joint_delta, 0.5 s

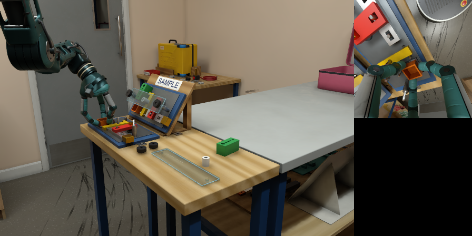R joints -58 13 78 -44 -104 -68, 351 255 886, 14 -1 -99, -52 85 -9, 35, tips 0 -27 153, 19 11 151, -24 14 152. Torso joints 825. Base. Camera 22 -719 1192, 52 80 -29, 84 -55 -1

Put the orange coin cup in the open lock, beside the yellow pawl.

R500500500500500500505t500497500i502501500m498501500 B500500500
